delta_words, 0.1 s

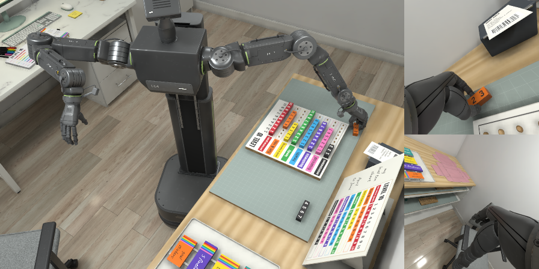R -522 975 908, 0 100 0, -21 0 -98, 81, tips 13 -10 103, 18 89 104, 3 90 105, -11 90 102, -24 88 86. L 588 1252 1107, 0 100 0, -96 0 28, 8, tips 13 -24 104, 13 -53 105, 6 -37 56, -8 -31 52, -18 -33 45. Base. Camera 2099, -6 75 66, 100 8 0

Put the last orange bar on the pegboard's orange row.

R right 0t500500500 L up 6 close 8t501492498i501507498m500500500r500500500l500500500 B500500500
